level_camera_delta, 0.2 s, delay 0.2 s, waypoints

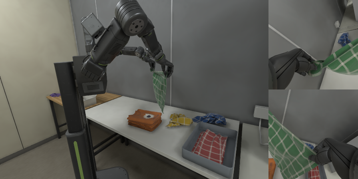R 201 134 826, 3 99 16, 94 -9 34, 0, tips 14 38 104, 18 45 106, 4 39 106, -11 39 102, -23 40 92. L 159 135 1177, 8 100 2, -96 9 -26, 0, tips 13 -41 104, 18 -48 107, 2 -40 107, -11 -38 102, -23 -40 91. Base. Camera 547, -2 25 97, 100 6 0

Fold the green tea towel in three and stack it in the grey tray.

R502502497500500500500t503528484i498480491m501490495r500501500l500501500 L502500496500500500500t504471484i499521491m503511494r500499500l500499501 B495514541
